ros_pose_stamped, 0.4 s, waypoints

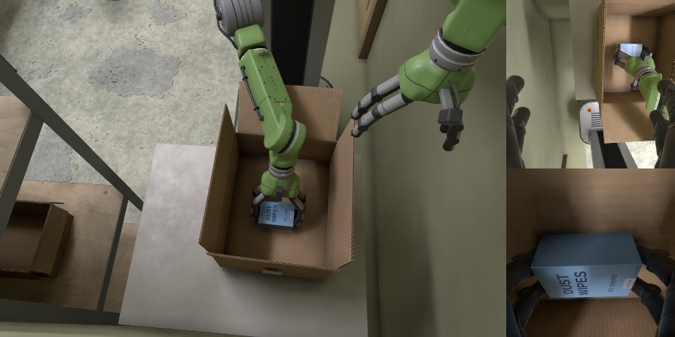R 645 -8 34, 42 -2 -91, 5 100 0, 83, tips 18 -53 147, 18 46 147, -18 47 147, -18 -52 147. L 605 186 426, 15 -10 -98, -6 -99 9, 126, tips 18 74 147, 18 -74 147, -18 -74 147, -18 74 147. Camera 923 -9 957, -40 -7 -91, -8 100 -4
right_pose: {position: {x: 0.6452, y: -0.0076, z: 0.0339}, orientation: {x: 0.024, y: 0.976, z: -0.004, w: 0.217}}
right_gripper: {position: 0.0831}
right_thumb: {thumb_x: 0.0184, thumb_y: -0.0527, thumb_z: 0.1468}
right_index: {index_x: 0.0184, index_y: 0.0464, index_z: 0.1467}
right_middle: {middle_x: -0.0184, middle_y: 0.0467, middle_z: 0.1467}
right_ring: {ring_x: -0.0184, ring_y: -0.0521, ring_z: 0.1467}
left_pose: {position: {x: 0.6049, y: 0.1859, z: 0.4258}, orientation: {x: 0.996, y: -0.027, z: 0.075, w: 0.047}}
left_gripper: {position: 0.1261}
left_thumb: {thumb_x: 0.0184, thumb_y: 0.0740, thumb_z: 0.1466}
left_index: {index_x: 0.0184, index_y: -0.0741, index_z: 0.1465}
left_middle: {middle_x: -0.0184, middle_y: -0.0741, middle_z: 0.1465}
left_ring: {ring_x: -0.0184, ring_y: 0.0741, ring_z: 0.1465}

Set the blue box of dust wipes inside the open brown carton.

right_pose: {position: {x: 0.6454, y: -0.0076, z: 0.0359}, orientation: {x: 0.024, y: 0.976, z: -0.004, w: 0.217}}
right_gripper: {position: 0.0855}
right_thumb: {thumb_x: 0.0184, thumb_y: -0.0537, thumb_z: 0.1469}
right_index: {index_x: 0.0184, index_y: 0.0475, index_z: 0.1467}
right_middle: {middle_x: -0.0184, middle_y: 0.0477, middle_z: 0.1467}
right_ring: {ring_x: -0.0184, ring_y: -0.0532, ring_z: 0.1468}
left_pose: {position: {x: 0.6051, y: 0.1859, z: 0.4258}, orientation: {x: 0.996, y: -0.027, z: 0.075, w: 0.046}}
